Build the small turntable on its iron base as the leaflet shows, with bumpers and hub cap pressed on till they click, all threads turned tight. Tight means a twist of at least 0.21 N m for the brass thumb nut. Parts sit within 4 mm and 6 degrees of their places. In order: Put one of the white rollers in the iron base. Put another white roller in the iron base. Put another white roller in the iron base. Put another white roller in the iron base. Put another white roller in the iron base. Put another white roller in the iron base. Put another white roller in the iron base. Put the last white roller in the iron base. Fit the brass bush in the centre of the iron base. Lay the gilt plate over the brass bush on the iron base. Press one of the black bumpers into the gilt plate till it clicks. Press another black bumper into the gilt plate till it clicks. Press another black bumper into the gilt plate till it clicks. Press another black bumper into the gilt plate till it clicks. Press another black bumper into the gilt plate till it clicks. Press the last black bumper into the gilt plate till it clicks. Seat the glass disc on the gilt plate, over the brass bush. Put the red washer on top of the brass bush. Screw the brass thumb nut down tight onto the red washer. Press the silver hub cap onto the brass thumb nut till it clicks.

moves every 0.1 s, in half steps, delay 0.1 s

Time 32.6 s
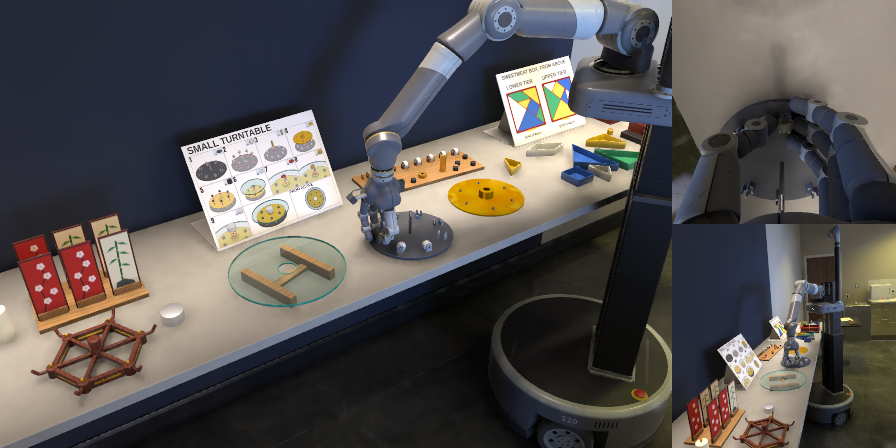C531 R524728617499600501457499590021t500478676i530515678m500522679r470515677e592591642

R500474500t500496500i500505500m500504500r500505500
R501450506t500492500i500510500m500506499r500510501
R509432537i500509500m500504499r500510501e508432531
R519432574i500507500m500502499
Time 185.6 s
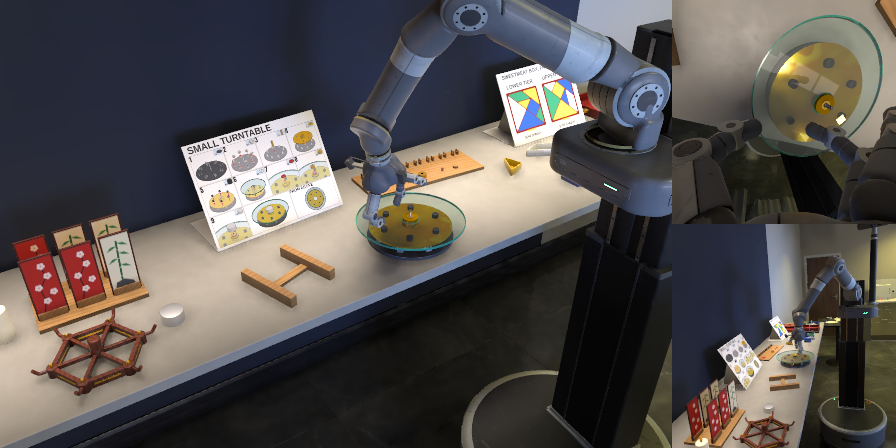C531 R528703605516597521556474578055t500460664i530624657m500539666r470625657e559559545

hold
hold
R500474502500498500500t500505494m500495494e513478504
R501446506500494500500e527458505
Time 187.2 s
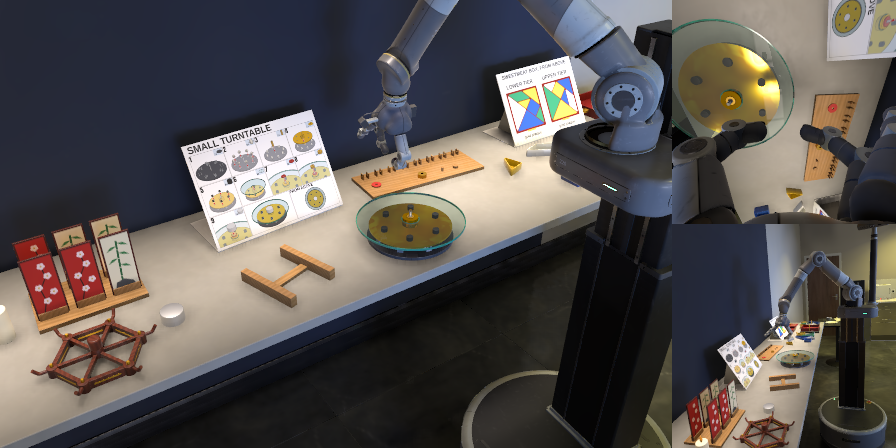C531 R531687652495599513454486587040t500467658i530624657m500530660r470625657e579543593

R485500611493436497500e530548600
R482500614493436497500
R478500614495436497500
R478506604497442496500
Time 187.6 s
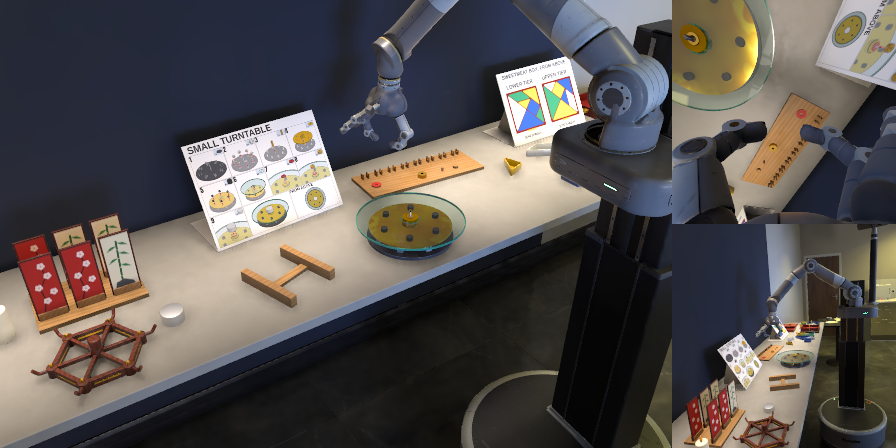C531 R527686676493600505417492556040t500467658i530624657m500530660r470625657e585554614

R477510592497450496500
R481536577499458496500
R485580558502470498500
R489612537502480500500
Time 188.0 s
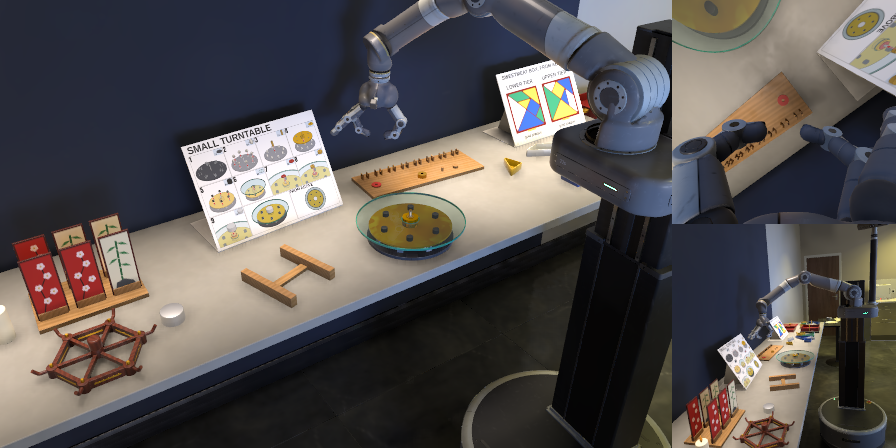C531 R524693695496600500403496523040t500467658i530624657m500530660r470625657e585574628

R492618520502488502500
R496606509
R498590502502498502500
R498570500
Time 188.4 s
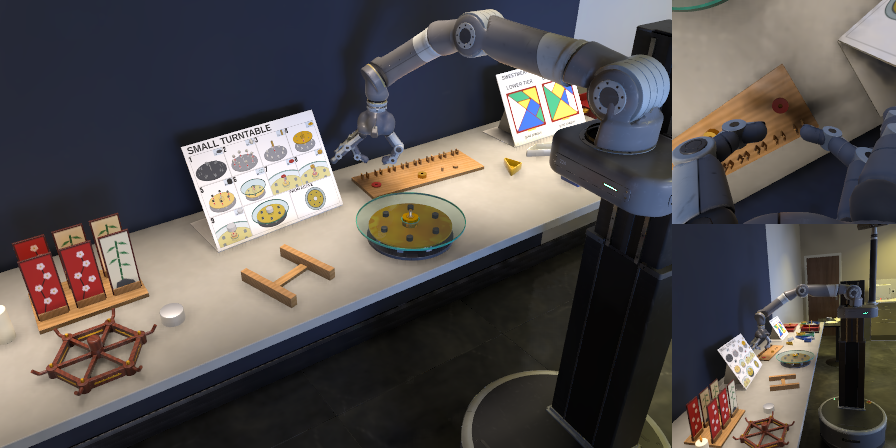C531 R523717700497600500401497515040t500467658i530624657m500530660r470625657e582599633

R498552500
R498532500
hold
hold
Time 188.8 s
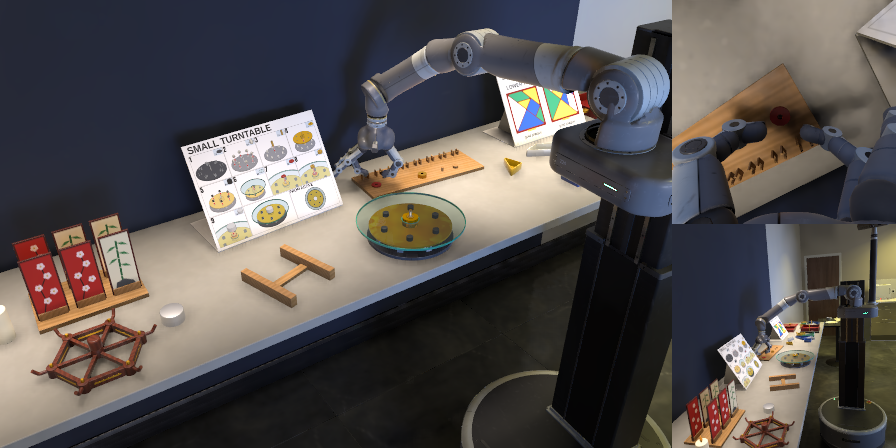C531 R522727700496600500401496515040t500467658i530624657m500530660r470625657e582610633

hold
hold
R502514498
R503526495
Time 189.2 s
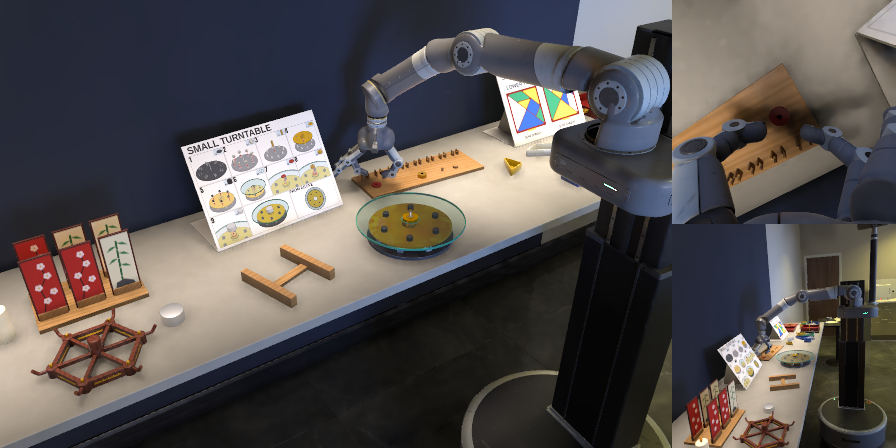C531 R522727700496600501401496514040t500467658i530624657m500530660r470625657e582610633

R503530495
R502526500
R502520500
R500512500
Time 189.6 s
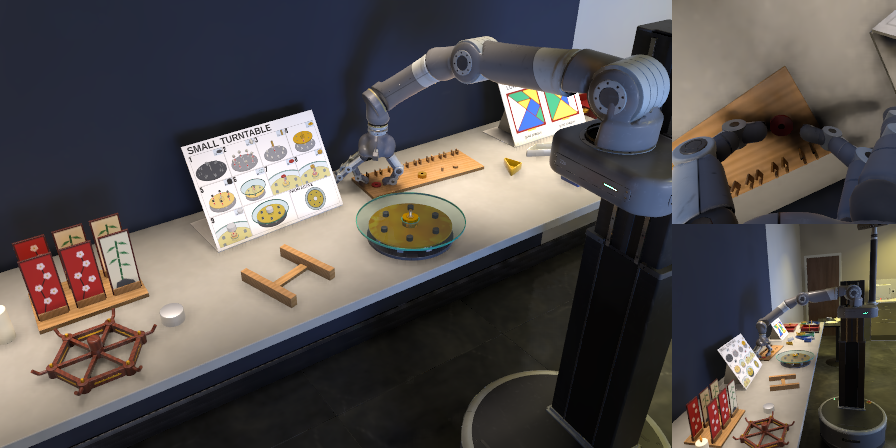C531 R523733699496600500401496515040t500467658i530624657m500530660r470625657e582615633

hold
R500504498
Rt500500501
hold
Rt500504501m500496501
Rt500505501
Rm500495500
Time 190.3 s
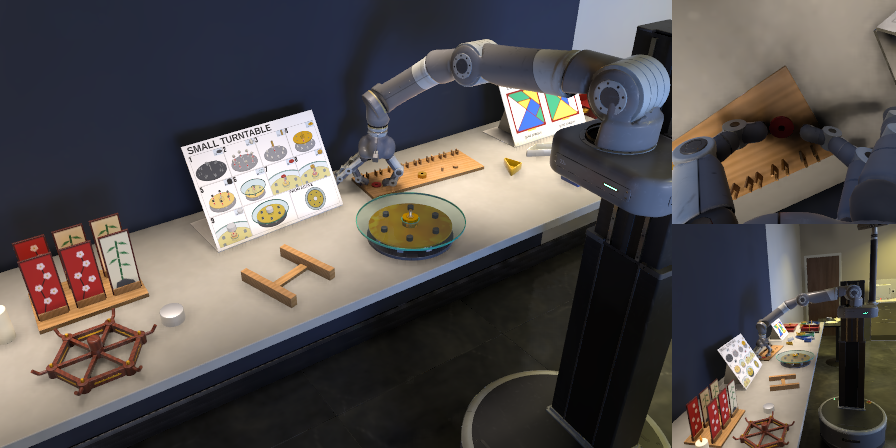C531 R523734699496600501401496514039t500468657i530624657m500530660r470625657e582617633

Rt500504500m500495499
Rm500495499
Rt500503500m500495500
Rm500495500
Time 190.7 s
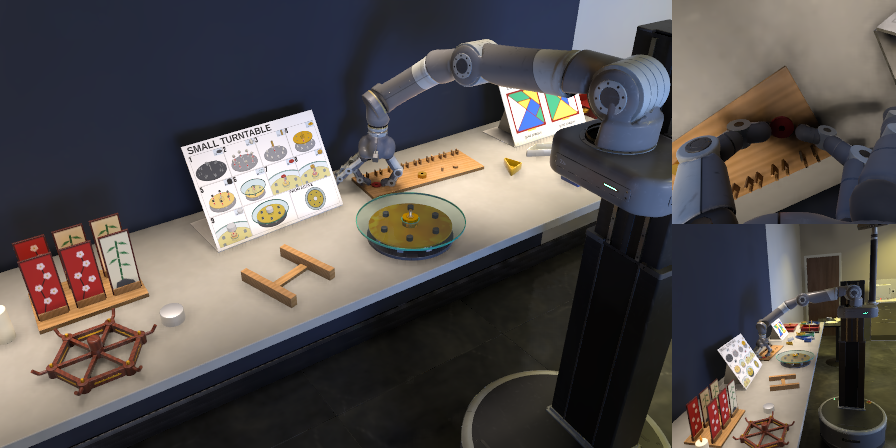C531 R523734699496600501401496514028t500472657i530624657m500524660r470625657e582617633

Rt500503500m500495500
Rt500503500m500495500
Rt500502499i500499501m500494497r500499500
Rt500510495i500494505m500483490r500496503
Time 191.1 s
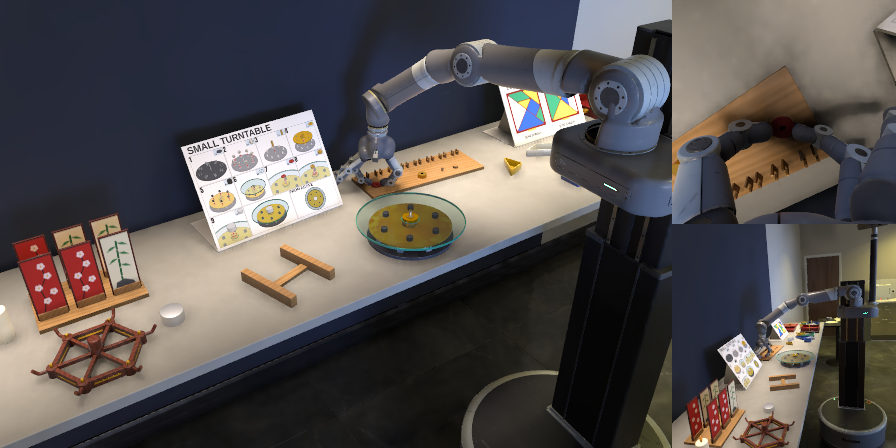C531 R523734699496600501401496514023t500474658i530624657m500520661r470625657e582617633

Rt500517491i500493506m500474483r500493506
Rt500519490i500492506m500471481r500492506
Rt500520489i500492506m500470480r500492506
Ri500492506m500469480r500492506
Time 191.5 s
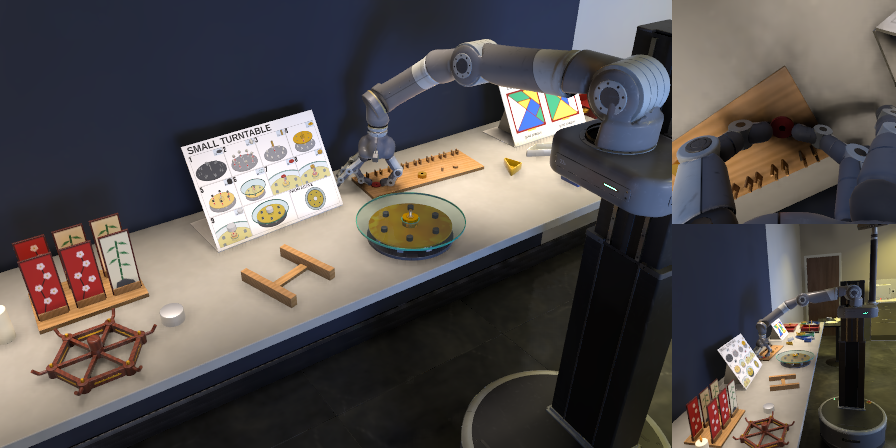C531 R523734699496600501401496514023t500474658i530618662m500520660r470618662e582617633

Ri500492505r500492505
Ri500492505r500492505
R502500500t500519490i500492505m500471482r500492505
R502480500t500516492i500492505m500476486r500492505
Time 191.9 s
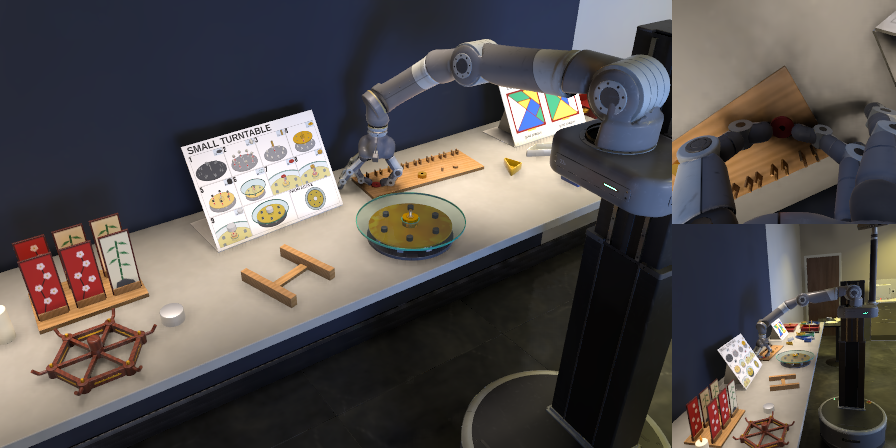C531 R523734699496600501401496514023t500474658i530608669m500520660r470608669e582617633

R500452500t500513494i500492504m500480489r500492505
R500420500t500512494i500492504m500483491r500492504
R502402498500502500500t500511495i500494503m500484492r500495502
R503396495t500510495i500496502m500486493
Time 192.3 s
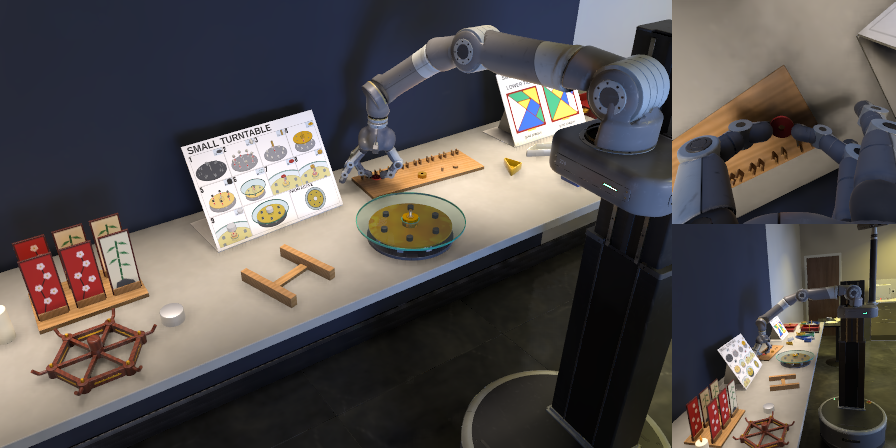C531 R523724699496600501401496514022t500474659i530598674m500519660r470599675e582606634

R503396493t500509495m500487493r500498501
R504396489m500488494
R507398484t500508496
R513406471
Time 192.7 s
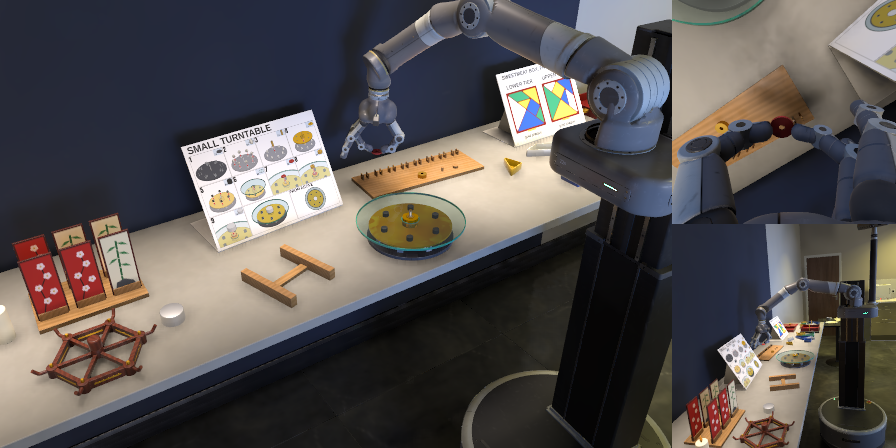C531 R523701698495600502401495515022t500474659i530595676m500519660r470595676e584585631

R520418455m500489495e526410477
R530452433
R538484415
R540500402498498498500
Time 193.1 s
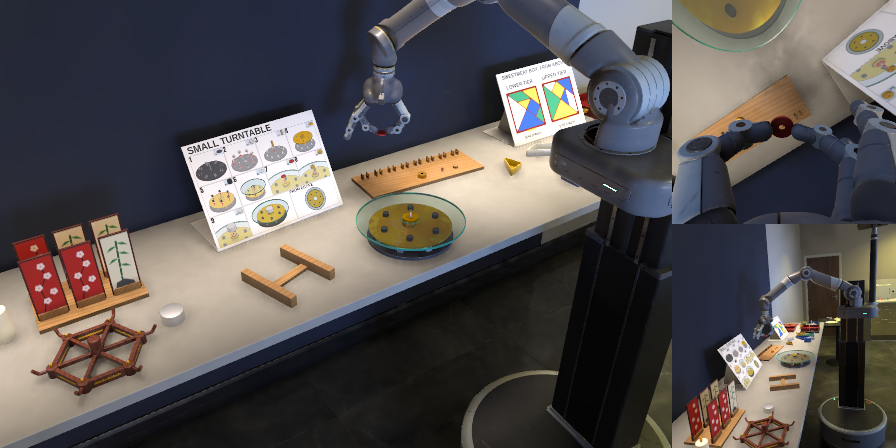C531 R528685688495600502401495515022t500474659i530595676m500519661r470595677e589564626

R538500403
R536500403
R532500402
R529500400
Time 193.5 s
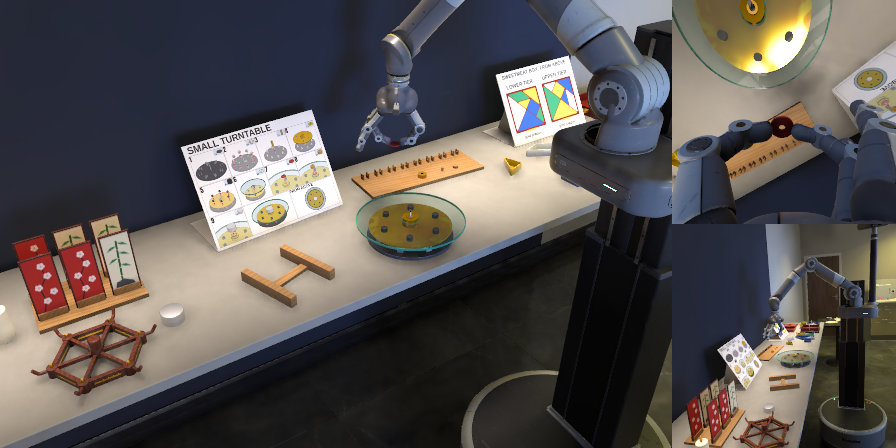C531 R536685667495600501401495514022t500474659i530595676m500520661r470595677e593549616

R525500401500498498500
R521500400
R517502401
R510516408
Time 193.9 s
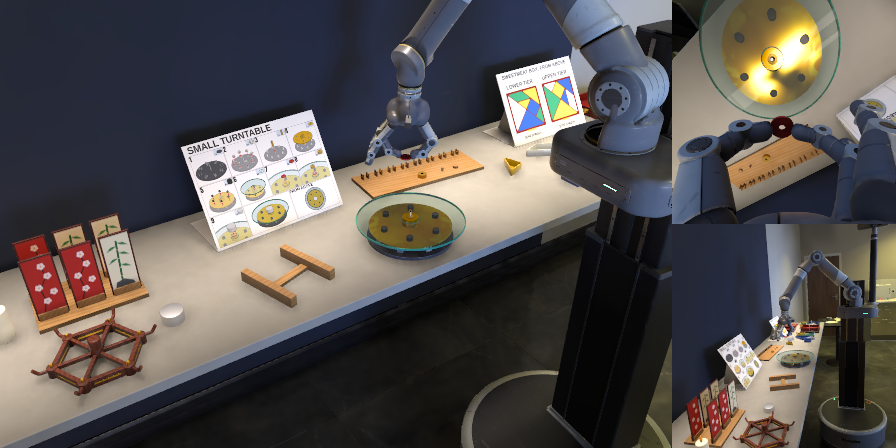C531 R541685645496600502401496514022t500474658i530595676m500520661r470595677e594539606

R505538422498500498500
R501568451
R500588478
R501586494
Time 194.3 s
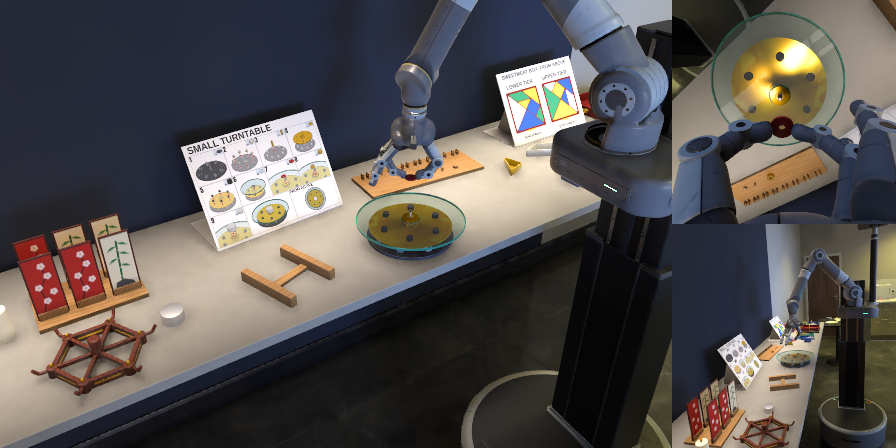C531 R543693628497600501401496514022t500474658i530595676m500520661r470595677e589540601

R502572498
R500554498
R500540498
R500520500
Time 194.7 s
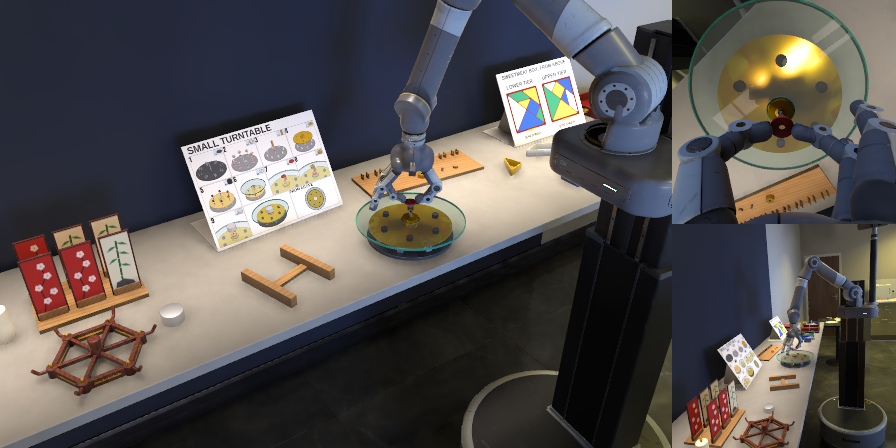C531 R543710627497600500401497514022t500474658i530595676m500520661r470595677e581551606

R500504502500500500500
hold
hold
R502504498
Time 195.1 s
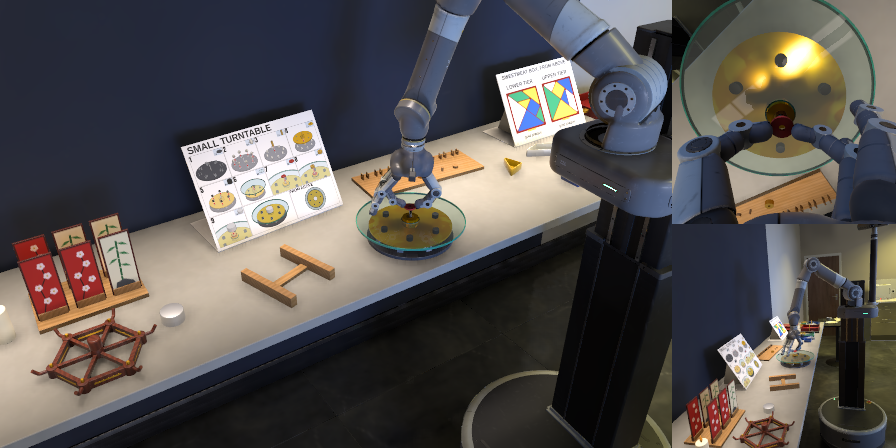C531 R543712627497600500401497514022t500474658i530595676m500520661r470595677e580553607

R501506496
R502508498502498500500
R500508500
R500508500500500500500
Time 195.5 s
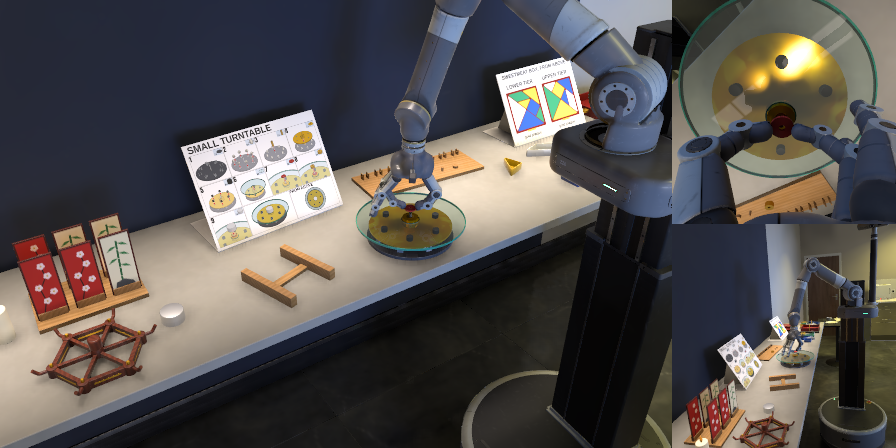C531 R543713627497600501401497513022t500474658i530595676m500520661r470595677e579553606

R500506500
R500506500
hold
hold
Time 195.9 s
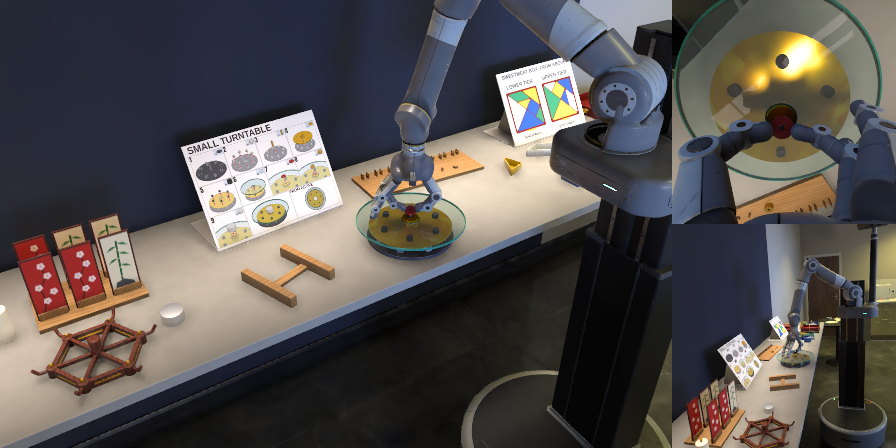C531 R543715627497600501401497513021t500474658i530595676m500519660r470595677e578555607

hold
R500506498
R500512498
R500516498
R500514498
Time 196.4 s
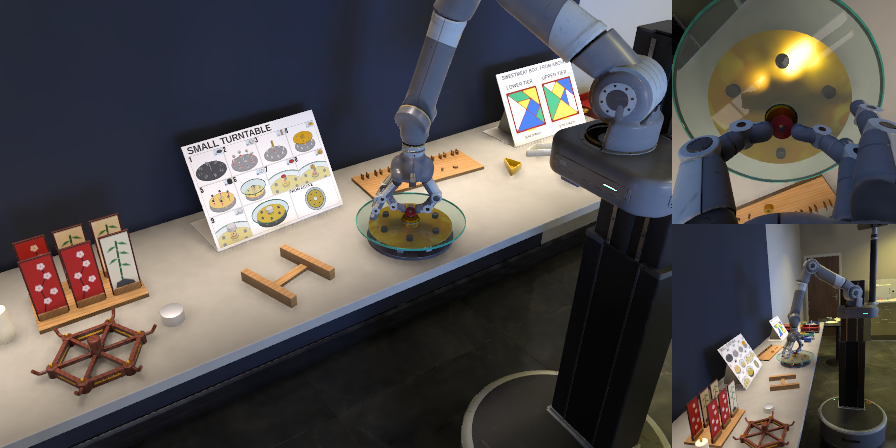C531 R543716627497600501401497513021t500474658i530595676m500519661r470595677e577556607

R500510498
R500506498
hold
hold
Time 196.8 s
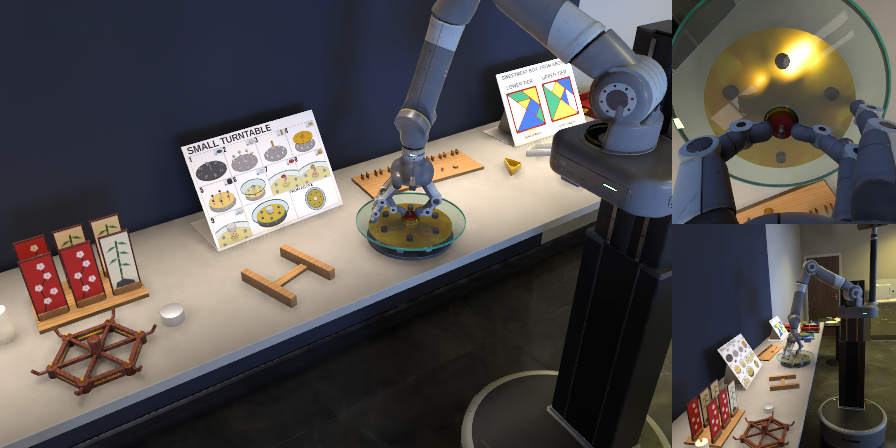C531 R543718627497600501401497513021t500474658i530595676m500519661r470595677e577557608

R500500500
hold
hold
hold
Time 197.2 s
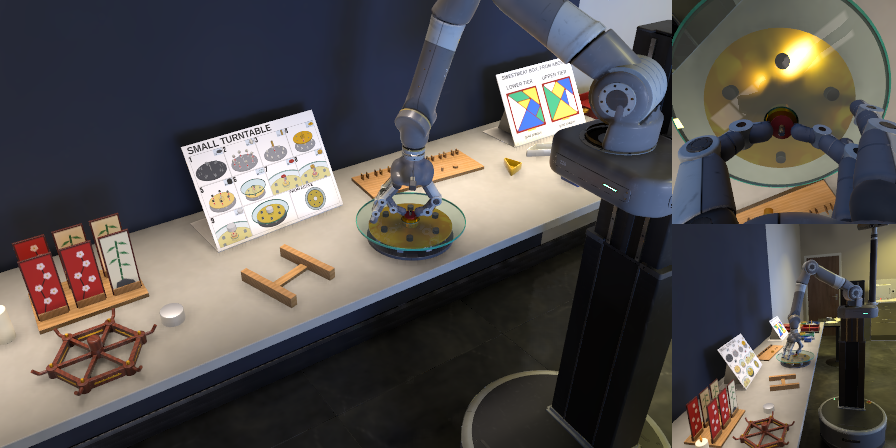C531 R543718627497600501401497513021t500474658i530595676m500519661r470595677e577557608

R500502498t500505498m500494497
R500502498500498500500t500501500m500499500
Rt500499500m500501500
R500498498t500497500m500503500
R500478498500502500500t500496500m500505500
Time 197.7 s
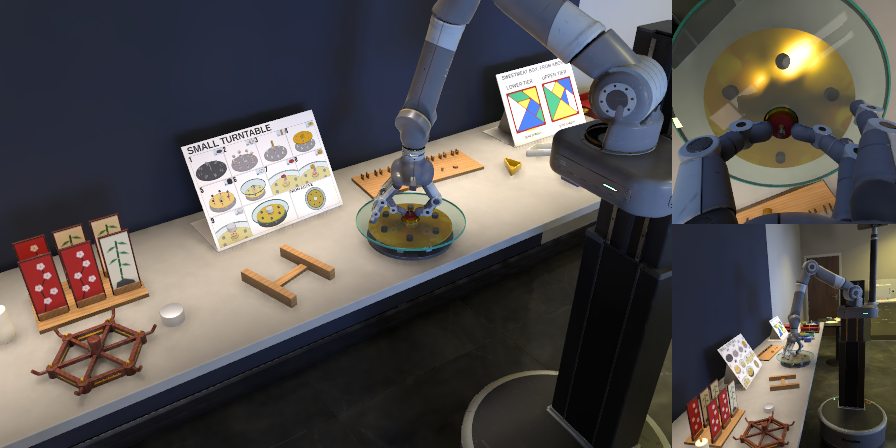C531 R543719627497600501401497512021t500474658i530595676m500519661r470595677e577557608

R501452506500500500500t500493500i500505497m500509500r500506497
R507436533500490500500i500516491m500510500r500517491
R513434567500480498500i500517491r500520488
R519452596500472498500t500499500i500516490r500519487
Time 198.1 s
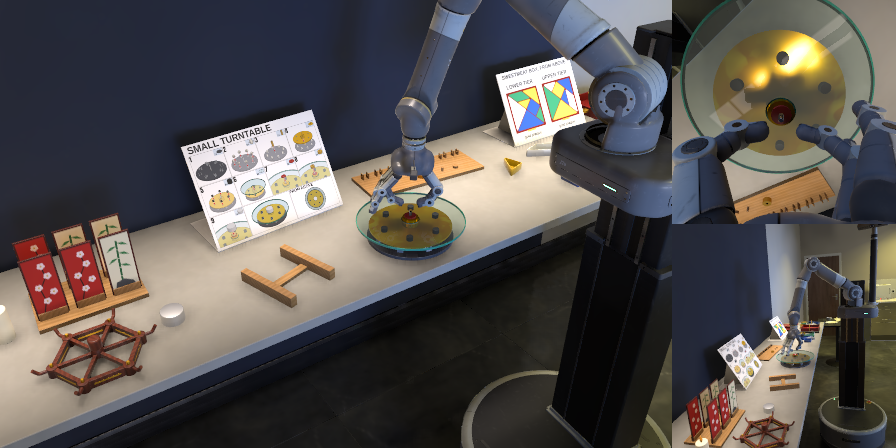C531 R543710629496600501401496509035t500468658i530600673m500527661r470601674e582551607

R521476614500468500500i500514490r500513490
R524492620498466500500i500512491r500510492
R524496622498466500500m500499499
R524498622500466500500i500504496
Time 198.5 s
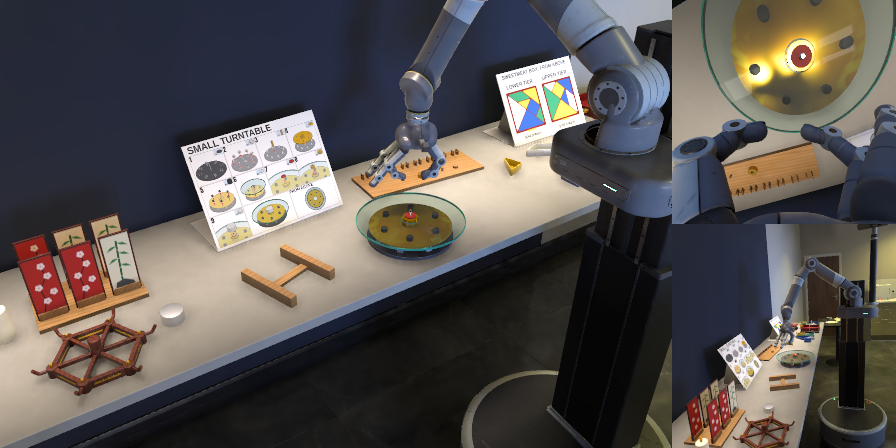C531 R548703653497600500401497486040t500467658i530620661m500531661r470621660e595551620

R522500620502466500500
R522502620500464502500i500501499r500501499
R524504620500464502500i500503497
R526512619500466500500i500503497
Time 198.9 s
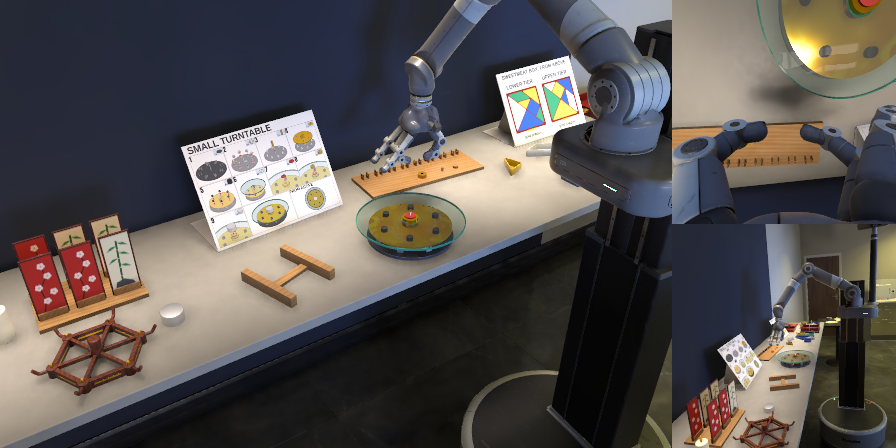C531 R553703679497600498409496459039t500467658i530620661m500530660r470624658e604561633

R521526614502468500500i500505496
R517548598502472502500
R514566579502476502500
R510572551502486502500
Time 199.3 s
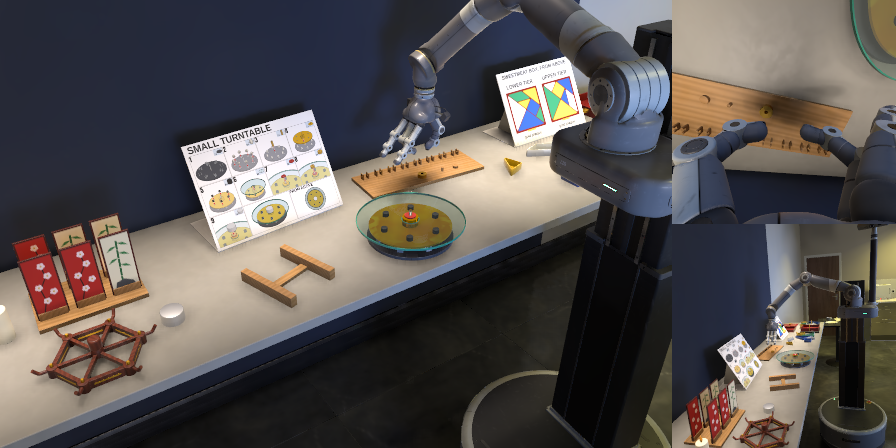C531 R558708704497600497421496438039t500467658i530622659m500530660r470624657e609580644

R503568526502492500500
R500556510i500502498
R498540500
R500520498
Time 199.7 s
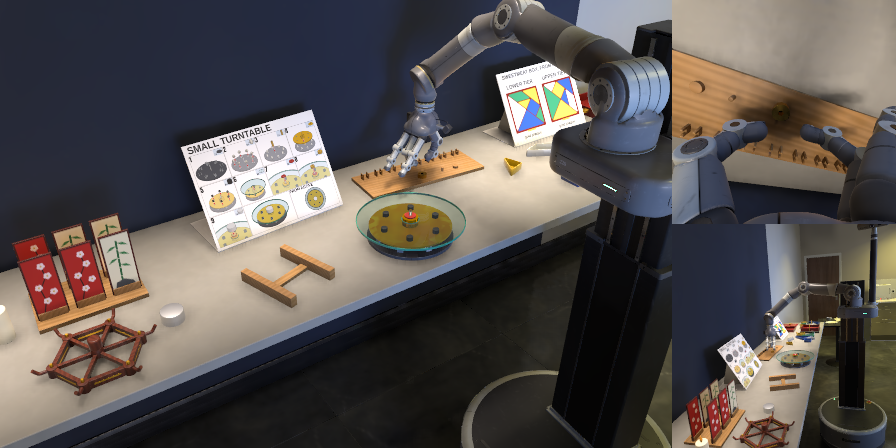C531 R560723712498600497427496432039t500467658i530623658m500530660r470624657e608597647

hold
hold
hold
R502514500500500502500
